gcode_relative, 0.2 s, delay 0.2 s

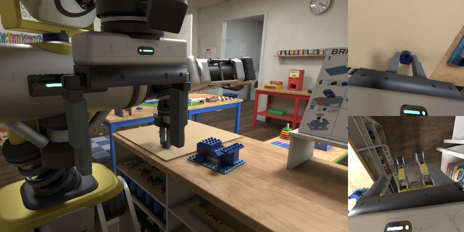R 278 20 1049, 0 0 -100, 0 -100 0, 110. L -198 421 827, 0 0 -100, 100 0 0, 31. Base. Camera 497 -103 1144, -75 61 -23, 63 78 1

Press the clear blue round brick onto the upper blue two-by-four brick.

T2 G91 G1 X0.1 Y0.2 Z13.8 A0.0 B0.0 C0.0 S20.4
